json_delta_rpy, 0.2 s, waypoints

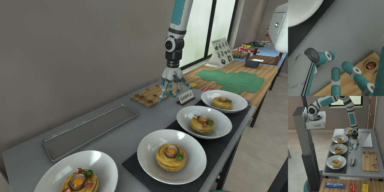R 488 -110 91, -1 0 -100, 94 -34 -1, 22, tips 0 -18 147, 113 -36 129, 12 16 147, -11 15 147, -113 -37 129. Base. Camera 201 557 456, 51 -73 -46, -83 -56 -3

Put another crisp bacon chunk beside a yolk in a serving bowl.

{"arm": {"position": {"x": 52.0, "y": -29.2, "z": 0.0}, "rotation": {"roll": -0.2, "pitch": -0.4, "yaw": -11.0}, "index": {"index_x": -0.1, "index_y": 0.1, "index_z": 0.1}, "middle": {"middle_x": 0.2, "middle_y": 0.1, "middle_z": 0.2}, "ring": {"ring_x": -0.1, "ring_y": 0.1, "ring_z": 0.0}, "little": {"little_x": 0.2, "little_y": 0.6, "little_z": 0.3}}, "base": {"forward": 0.0, "left": -0.1, "turn_left": 0.0}}
